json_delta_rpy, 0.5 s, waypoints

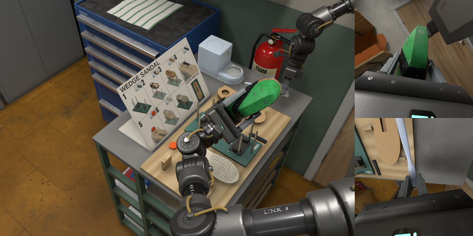R 418 -389 128, 3 24 -97, 6 -97 -24, 17. L 435 50 414, -42 -83 36, -72 6 -69, 71. Base. Camera 251 726 1096, 36 -56 -74, -85 -53 0

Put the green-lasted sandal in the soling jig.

{"right": {"position": {"x": -28.2, "y": -71.7, "z": -64.7}, "rotation": {"roll": -12.7, "pitch": 3.8, "yaw": -10.4}, "grip": 0.00}, "left": {"position": {"x": 0.9, "y": 2.6, "z": 1.6}, "rotation": {"roll": -0.5, "pitch": 0.4, "yaw": 0.6}, "grip": 0.57}, "base": {"forward": 0.1, "left": 0.0, "turn_left": 0.0}}
